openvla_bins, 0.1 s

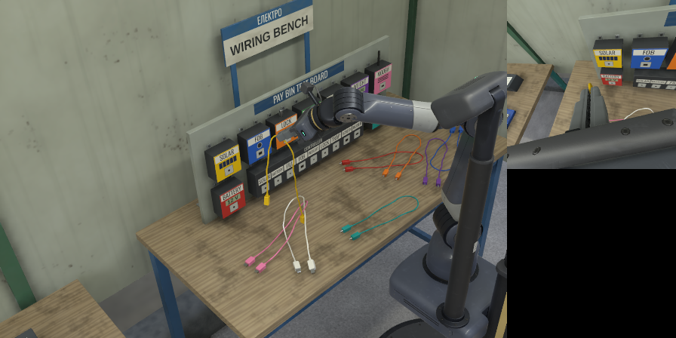R 78 -89 1523, -68 29 68, 45 -56 70, 2. Base. Camera 1242, -8 -81 -58

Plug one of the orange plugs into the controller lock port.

128 128 128 128 128 128 1 128 128 128
